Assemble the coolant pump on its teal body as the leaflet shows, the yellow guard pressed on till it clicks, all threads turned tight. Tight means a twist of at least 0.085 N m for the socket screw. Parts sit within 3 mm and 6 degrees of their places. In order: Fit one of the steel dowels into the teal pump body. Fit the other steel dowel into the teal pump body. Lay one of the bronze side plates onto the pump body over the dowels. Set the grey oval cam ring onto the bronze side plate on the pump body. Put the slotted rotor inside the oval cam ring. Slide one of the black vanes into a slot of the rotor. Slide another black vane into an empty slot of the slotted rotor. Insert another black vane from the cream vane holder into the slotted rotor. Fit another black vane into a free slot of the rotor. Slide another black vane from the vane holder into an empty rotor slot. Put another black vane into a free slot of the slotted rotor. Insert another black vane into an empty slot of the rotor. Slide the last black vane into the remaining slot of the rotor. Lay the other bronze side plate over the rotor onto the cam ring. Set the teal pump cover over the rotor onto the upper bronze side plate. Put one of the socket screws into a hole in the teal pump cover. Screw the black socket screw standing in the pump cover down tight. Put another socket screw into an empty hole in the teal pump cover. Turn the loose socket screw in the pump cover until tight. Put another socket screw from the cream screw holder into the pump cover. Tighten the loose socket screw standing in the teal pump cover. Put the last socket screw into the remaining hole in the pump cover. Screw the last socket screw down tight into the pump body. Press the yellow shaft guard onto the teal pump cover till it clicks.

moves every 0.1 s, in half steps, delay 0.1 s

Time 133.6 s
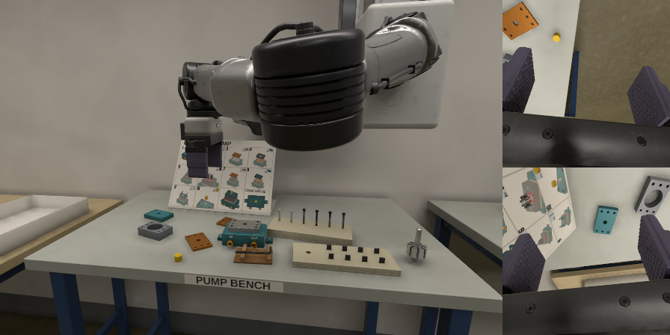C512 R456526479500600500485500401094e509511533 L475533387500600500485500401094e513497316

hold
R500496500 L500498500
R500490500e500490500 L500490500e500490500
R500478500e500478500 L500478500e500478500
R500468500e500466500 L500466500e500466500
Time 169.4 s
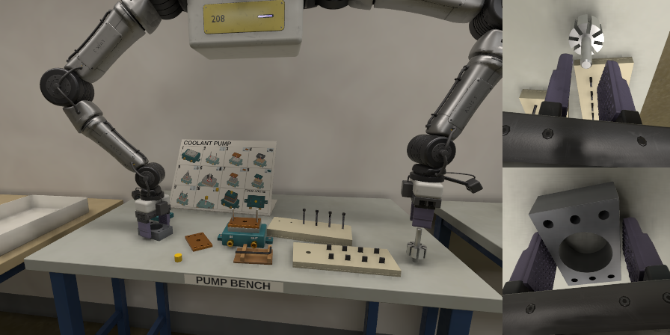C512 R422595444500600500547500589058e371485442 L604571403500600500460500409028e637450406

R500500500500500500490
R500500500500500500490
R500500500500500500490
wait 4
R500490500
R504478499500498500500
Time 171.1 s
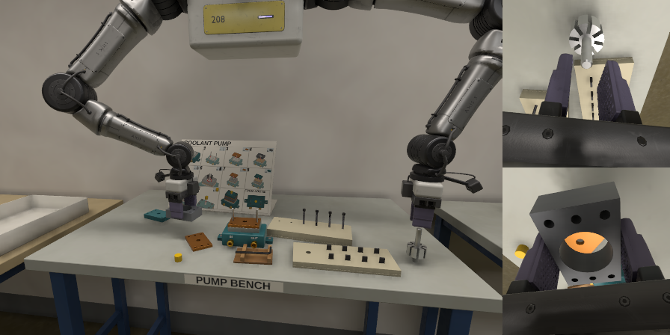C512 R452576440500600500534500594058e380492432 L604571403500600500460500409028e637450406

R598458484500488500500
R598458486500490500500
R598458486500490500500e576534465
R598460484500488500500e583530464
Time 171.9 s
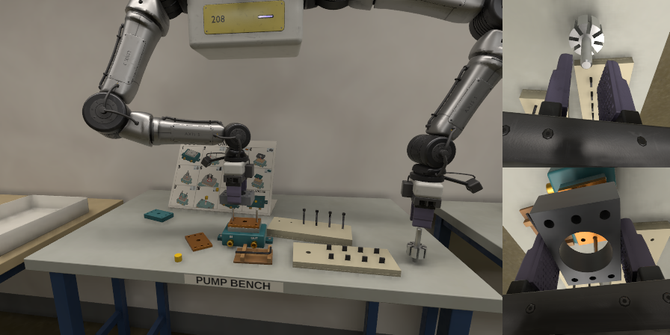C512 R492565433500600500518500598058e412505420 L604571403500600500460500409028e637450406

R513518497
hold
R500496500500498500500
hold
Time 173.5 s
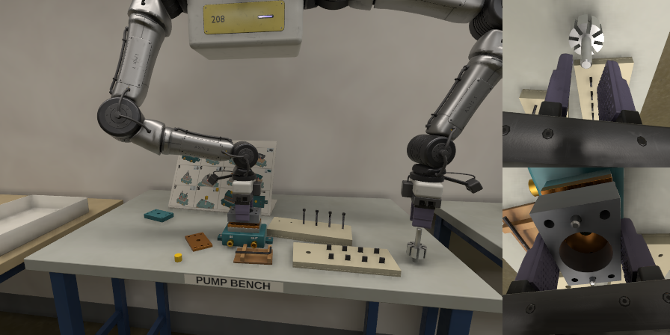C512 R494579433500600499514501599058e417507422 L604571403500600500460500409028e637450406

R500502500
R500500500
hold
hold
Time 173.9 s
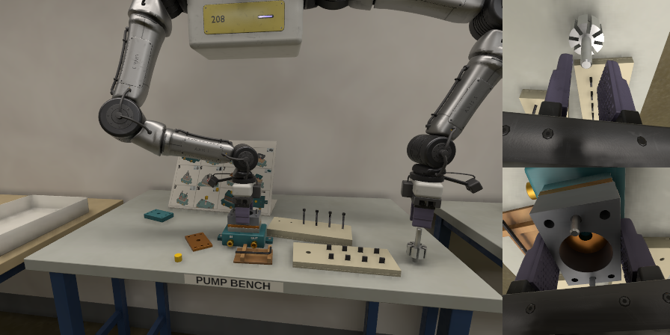C512 R494580433500600499514501599058e417507422 L604571403500600500460500409028e637450406

R500500500500500500514
hold
hold
hold
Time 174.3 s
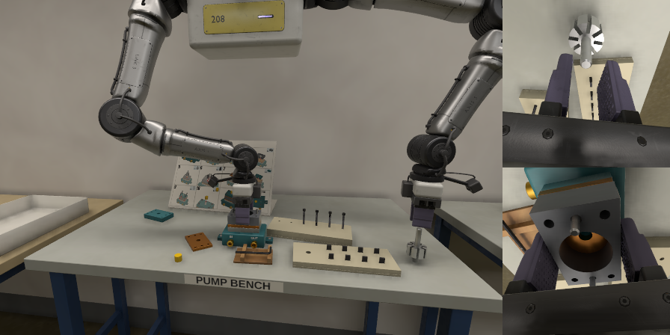C512 R494580433500600500514500599070e417507422 L604571403500600500460500409028e637450406

hold
hold
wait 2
R500488500 L500514500
R500476500 L500530500
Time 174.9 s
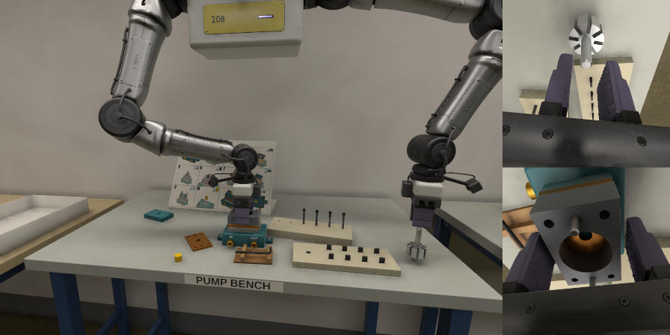C512 R494579433500600499514500599072e417507422 L604572403500600500460500408028e637451406

R499466498 L498536501
R494462499500502500500e488492489 L500534500
R465462500500516500500e459488500 L500526500
R430466502500530500500e426482517 L500516500500500500472
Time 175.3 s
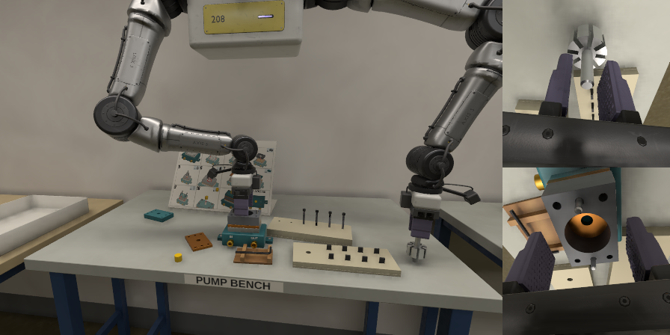C512 R491571433500600499519501598072e412505421 L604579403500600500460500409028e634457404

R402476505500534500500e402474530 L498508501
R392486505500536500500e395464537
R387492502500536500500
R387492502500536500500 L500500500
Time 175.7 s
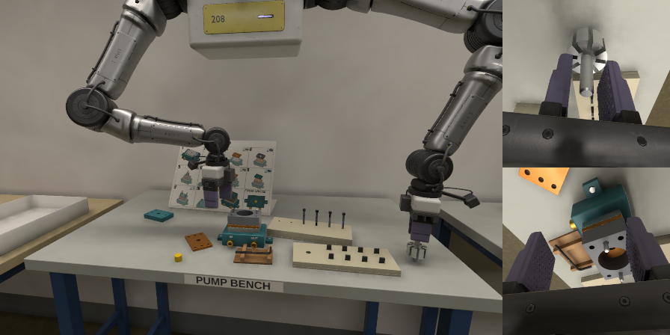C512 R469567434500600499544501590072e390498429 L604580403499600500460500409022e633458404

R386494504500536500500
R386494504500536500500
R387494502500536500500e415430539
R387494502500536500500e424426535
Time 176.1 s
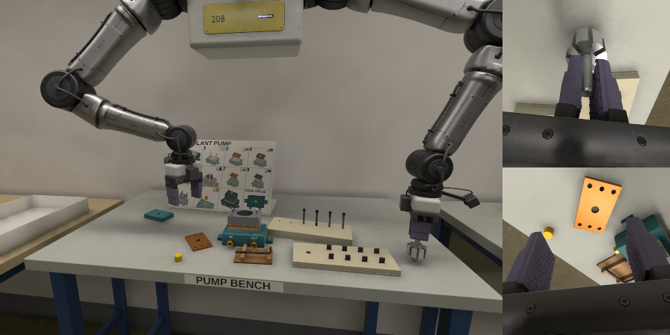C512 R444565434500600500566500575072e370484439 L604580403500600500460500409011e633458404

R390498503500536500500
R396502504500534500500
R418512501500534500500
R444518501500534500500
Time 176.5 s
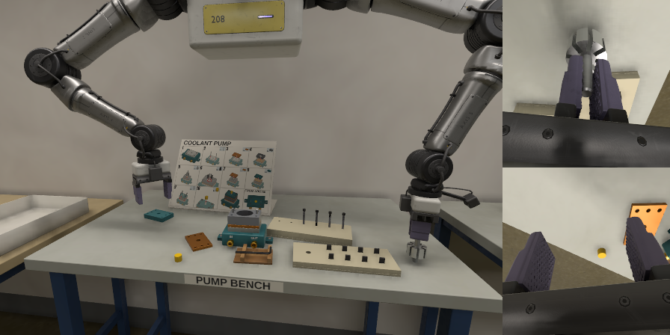C512 R422566435500600500584500555072e358471447 L604580403500600500460500409011e633458404

R473512500500522500500
hold
R498500500
hold
L500498500
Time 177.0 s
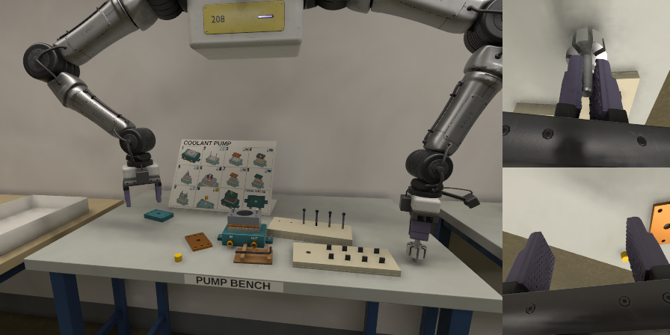C512 R419568435500600500589500546072e357469448 L604580403499600500460500409011e633458404

L500490500
L500480500
L502468500
L496458501
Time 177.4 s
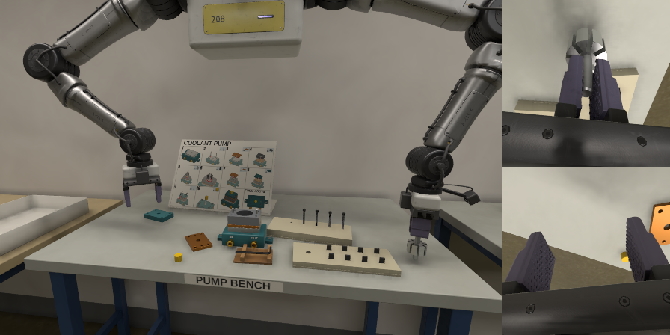C512 R419568435500600500589500546072e357469448 L604577403500600500460500409011e635455405

L471456508500498500500
L441458517500494500500
L414464523500494500500
L406472525500494500500
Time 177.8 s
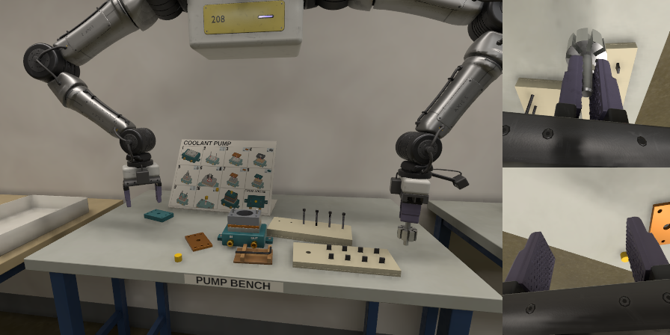C512 R419568435500600500589500546072e357469448 L593568406500600500462500407011e637453406

L399476525500494500500
L399478527500494500500e470544479
L399480527500494502500e465548475
L399480527500494502500e460554476
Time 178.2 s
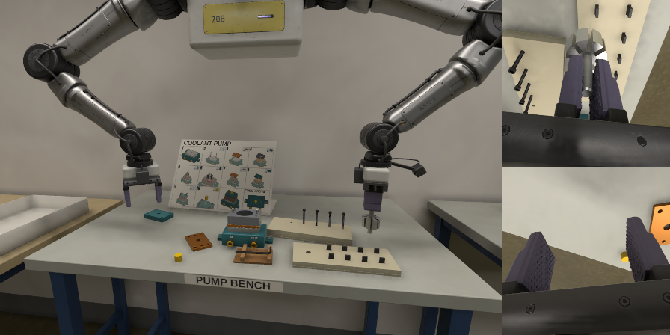C512 R419568435500600500589500546072e357469448 L571563412500600500467500406011e631462402

L401480528500492500500
R500500500 L399480527500492500500
L399480525502494500500
L401480526501494502500
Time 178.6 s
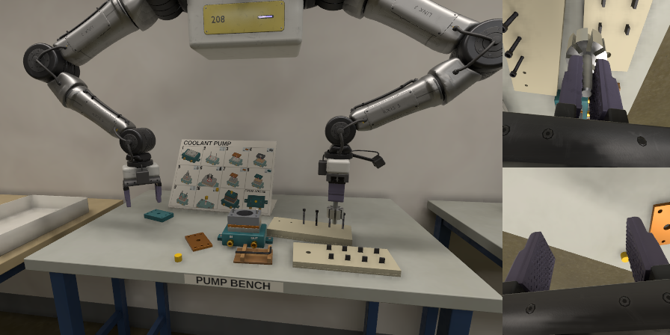C512 R419568435500600500589500546072e357469448 L549559418500600500472500404011e620475398

L401478526500494502500e426564484
L398478529500494500500e417564486
L399480527500494500500e412564491
L401480528500494500500
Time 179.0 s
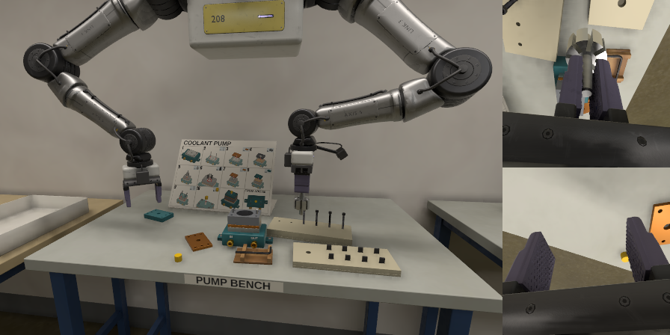C512 R419568435500600500589500546072e357469448 L528555424500600500477500403011e602489396

L401480526500494502500
L399482527500494502500
L399488527500494500500
L401498526500494500500e400540515
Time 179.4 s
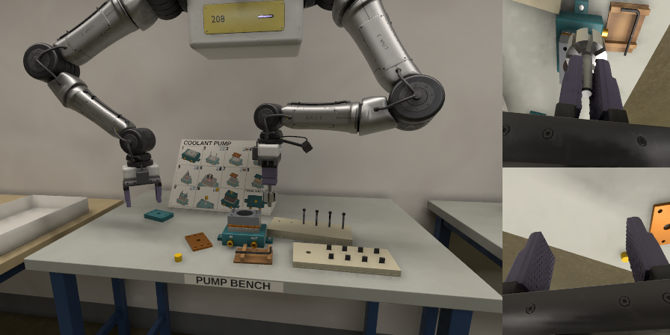C512 R419568435500600500589500546072e357469448 L506551430500600500481500402011e582501398

L421518520501494502500e422530516
L447536514501494502500e448520519
L475540509500496500500
L493534503
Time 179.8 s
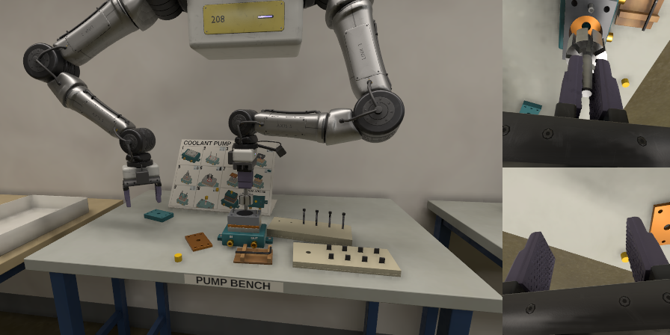C512 R419568435500600500589500546072e357469448 L493557433499600500485500401011e569506402

L502526499
L502518499
L500510500
hold
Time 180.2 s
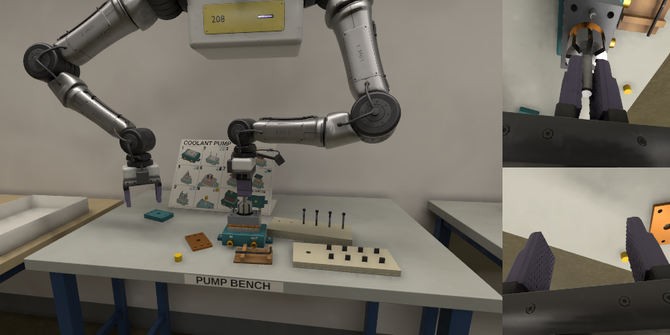C512 R419568435500600500589500546072e357469448 L494562433499600500485500401011e569507403

hold
hold
L500500500
L500504500
L500506500
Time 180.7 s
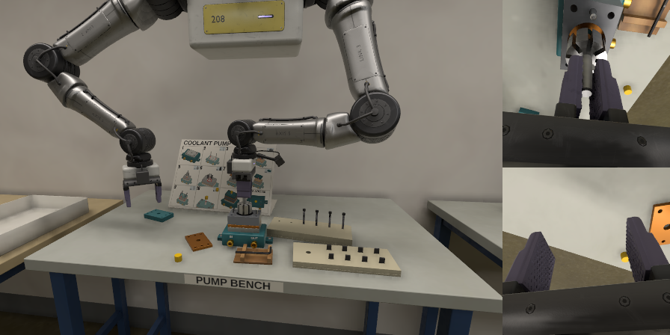C512 R419568435500600500589500546072e357469448 L494563433499600500485500401011e569507403

L500506500
L500508500
L500512500
L500516500
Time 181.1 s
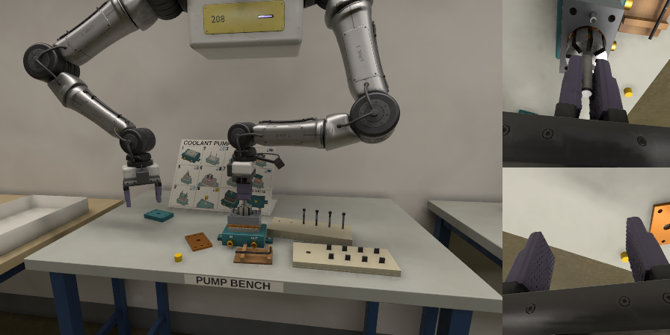C512 R419568435500600500589500546072e357469448 L494565433499600500485500401011e569507403

L500518500
L500516500
L500514500
L500510500
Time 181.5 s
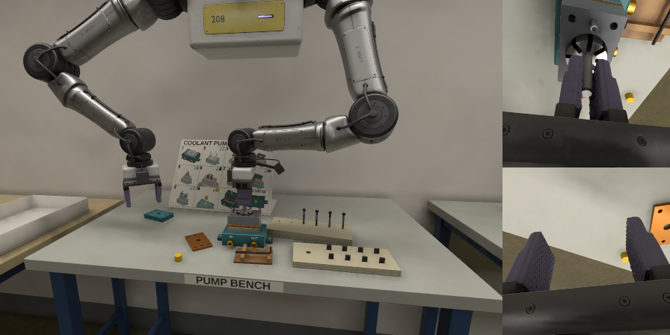C512 R419568435500600500589500546072e357469448 L494569433499600500485500401011e569507404

L500506500
hold
hold
L500500500500500500516
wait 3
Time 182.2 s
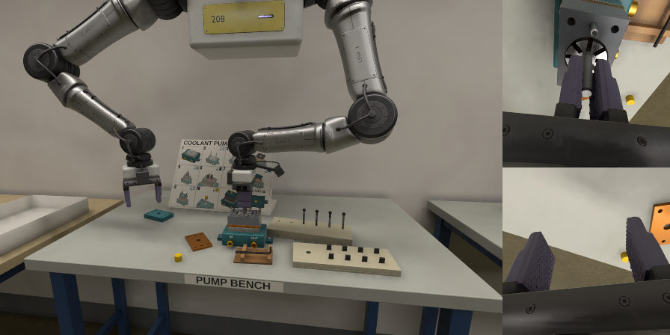C512 R419568435500600500589500546072e357469448 L494570433499600500485500401011e569507405

hold
hold
hold
hold
L500488500
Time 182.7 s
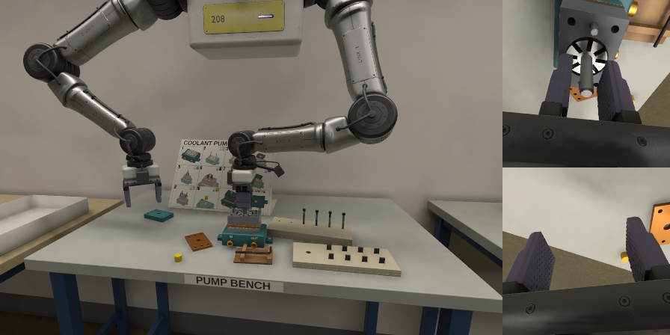C512 R419568435500600500589500546072e357469448 L494570433499600500485500401027e569507405

L500476500
L500468500
L504464499500500500488
L531476489e531486483
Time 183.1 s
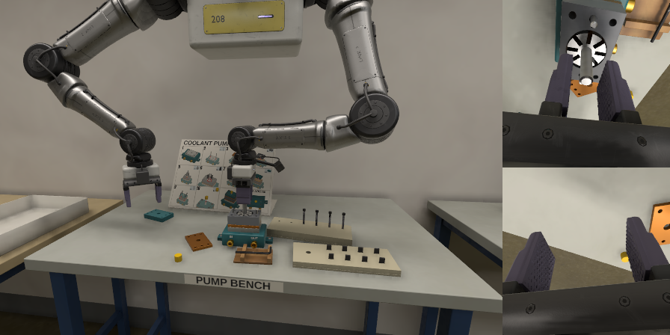C512 R419568435500600500589500546072e357469448 L494564433499600500485500401027e570507404

L563496478e558476479
L586516469500500498500e578470482
L592528468e583466487
L592534468
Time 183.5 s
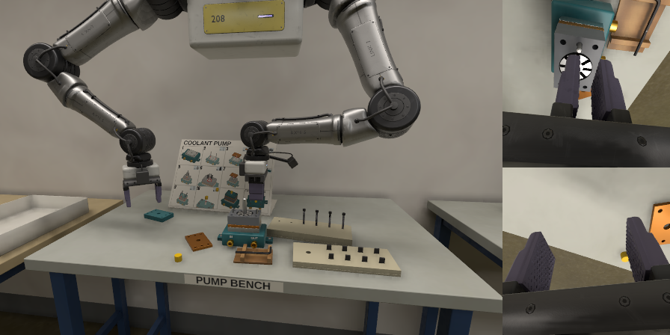C512 R419568435500600500589500546072e357469448 L507565428500600500485500401015e585501400

L592536468500502500500
L592536466
L592536466
L590538468
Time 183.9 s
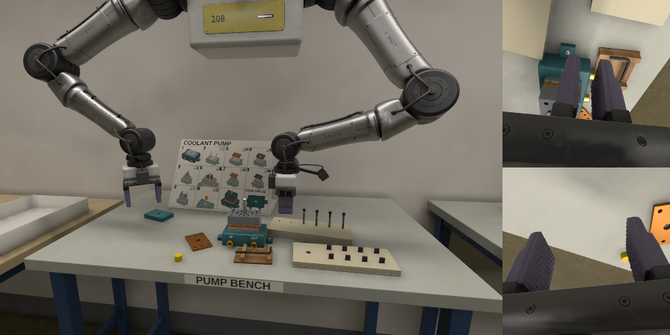C512 R419568435500600500589500546072e357469448 L527572421500600500484500401015e601492399

L590538468e554460498
L587540469500502500500e544464496
L581540470
L560538479
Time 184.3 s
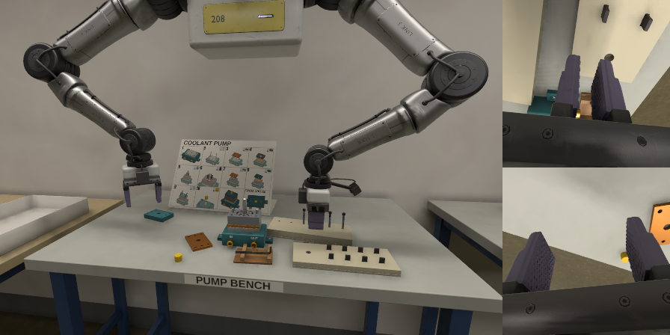C512 R419568435500600500589500546072e357469448 L546581414500600500483500401015e611485399

L538534486
L516520494
L504506499
hold
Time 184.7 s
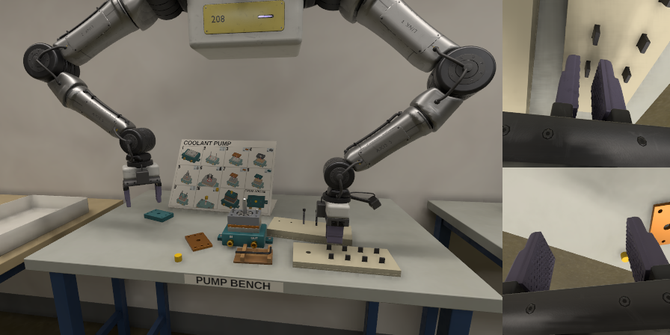C512 R419568435500600500589500546072e357469448 L553587411500600500483500401015e612484400

hold
L499504498
L499510494
L499514496
L499514498
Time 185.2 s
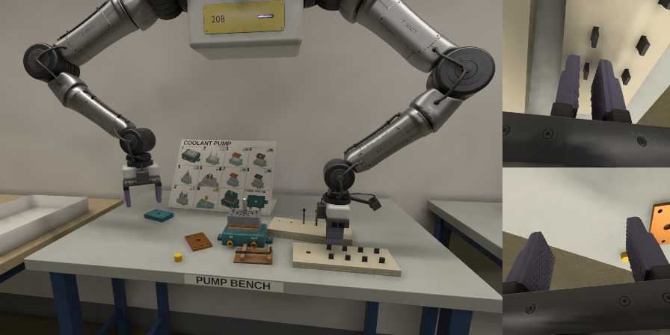C512 R419568435500600500589500546072e357469448 L554588411500600500484500401015e611485400

L498514500
L500512500
L500508500
hold
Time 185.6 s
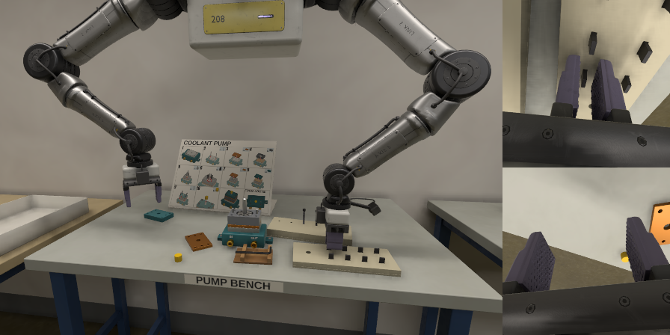C512 R419568435500600500589500546072e357469448 L553591411500600500483500401015e610486400

L500500500
L500500500500500500484
hold
L500500500
hold
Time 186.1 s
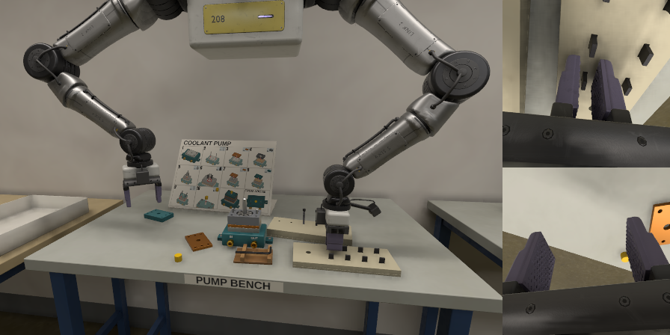C512 R419568435500600500589500546072e357469448 L553591411500600500483500401015e610486400

hold
hold
hold
hold
L500492500
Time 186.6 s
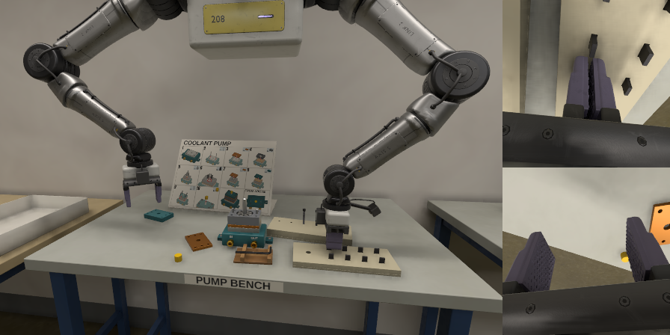C512 R419568435500600500589500546072e357469448 L553591411500600500483500401003e610486400

L500482500
L500474500
L498466501
L484448506
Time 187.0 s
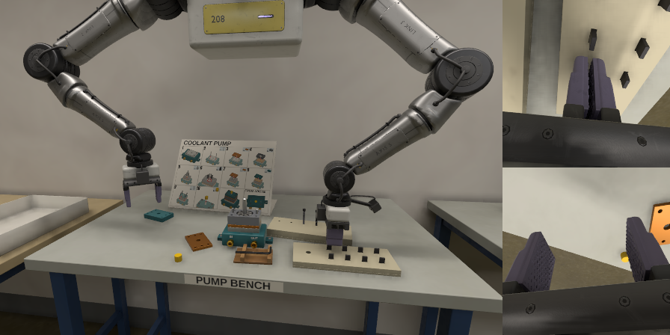C512 R419568435500600500589500546072e357469448 L553587411500600500483500401003e612484400

L466434513
L442436521e486504489
L423442531e466522488
L411450536e450538492
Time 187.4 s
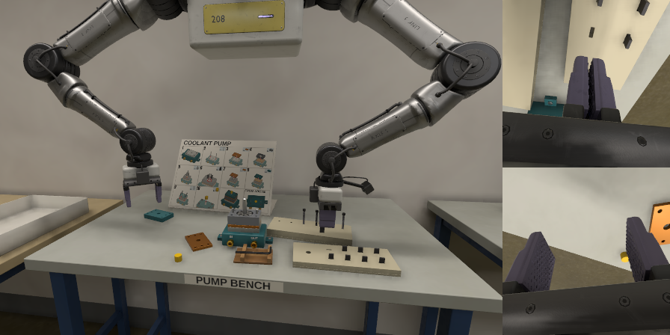C512 R419568435500600500589500546072e357469448 L544574414500600500483500401003e610484398

L409458538500498500500e441546496
L407460537e433548498
L405462537e426548501
L405468537e419548505
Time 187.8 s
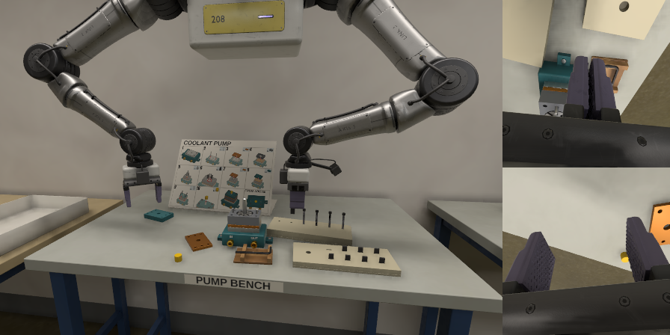C512 R419568435500600500589500546072e357469448 L525564422500600500484500401003e597494398

L405476537e413548510
L411500536500498500500e412544514
L424528533
L452542519
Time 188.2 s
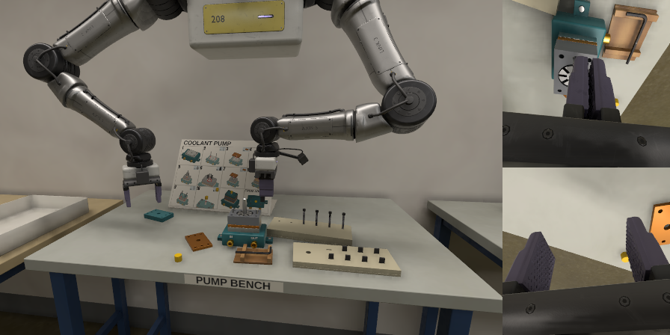C512 R419568435500600500589500546072e357469448 L505562430500600500485500401003e578504401

L480544508
L498528501
hold
L500500500
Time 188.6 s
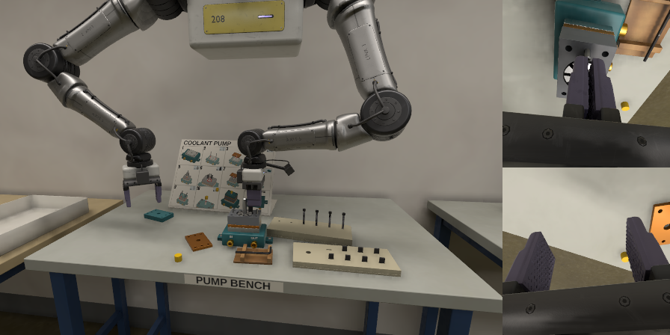C512 R419568435500600500589500546072e357469448 L501569432500600500485500401003e575505403

hold
hold
L500504500
L500506500
L500506500
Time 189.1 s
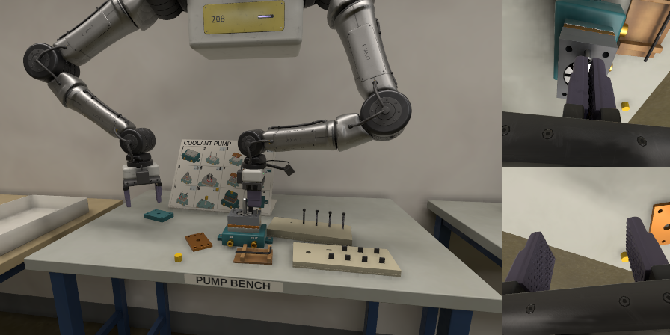C512 R419568435500600500589500546072e357469448 L501570432500600500485500401003e575505403

L500504500
L500504500
L500504500
hold
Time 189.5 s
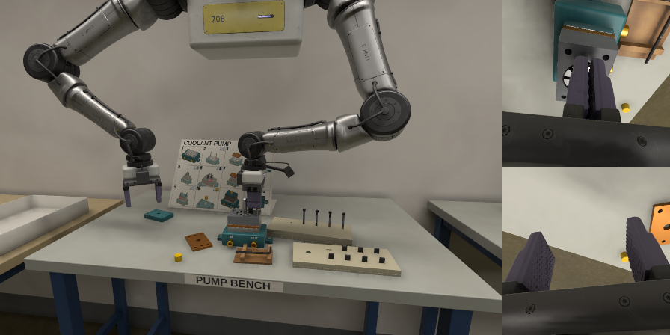C512 R419568435500600500589500546072e357469448 L501571432500600500485500401003e575506403

L500502500
hold
hold
L500502500
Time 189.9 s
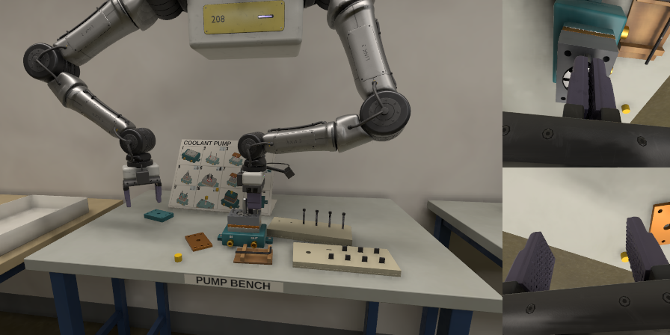C512 R419568435500600500589500546072e357469448 L501571432500600500485500401003e575506403

hold
L498502500
hold
hold
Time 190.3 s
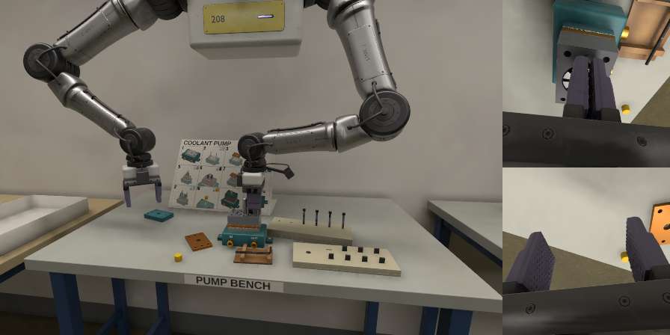C512 R419568435500600500589500546072e357469448 L500571432500600500485500401003e575506404

hold
L502500500500500500512
hold
hold
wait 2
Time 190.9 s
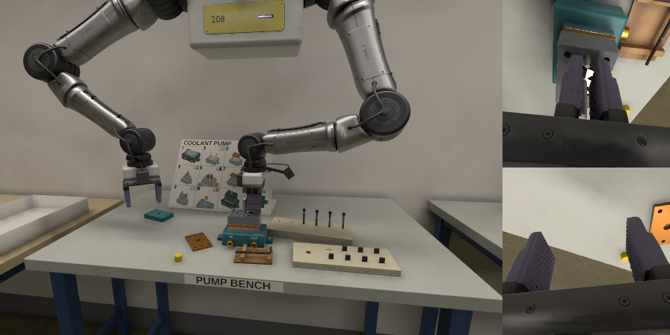C512 R419568435500600500589500546072e357469448 L501571432500600500485500401015e575506404

hold
hold
hold
L500488500
L500476500
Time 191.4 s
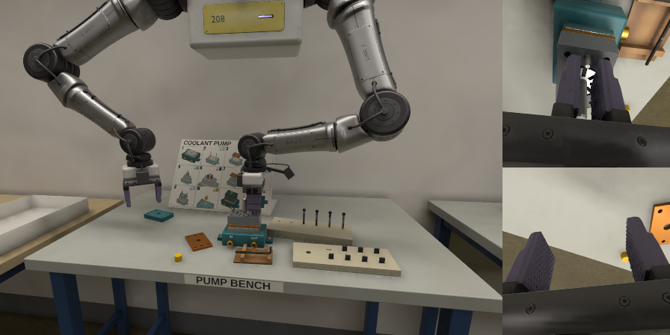C512 R419568435500600500589500546072e357469448 L501570432500600500485500401015e575506403

L500462500
L503458497
L529472482
L556494464
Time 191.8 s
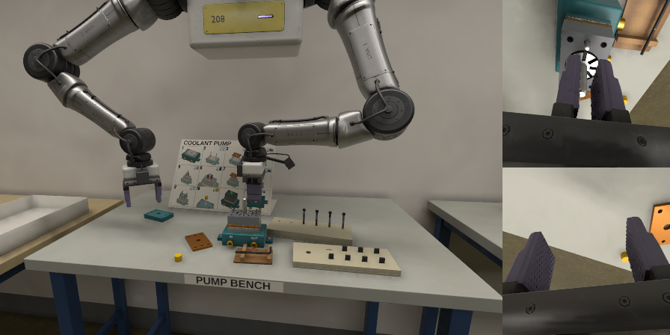C512 R419568435500600500589500546072e357469448 L503563431500600500485500401015e578504402

L575514454e568464475
L577528453500502500500e569460477
L578534451e568460483
L579536453e564460489
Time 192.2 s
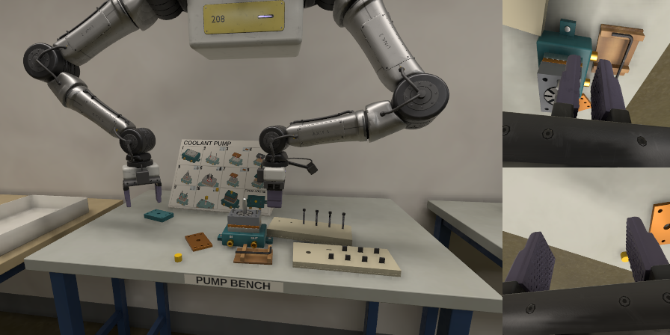C512 R419568435500600500589500546072e357469448 L519568420500600500484500401015e593496397

L579536451
L579536453
L578536451
L577538453500502500500
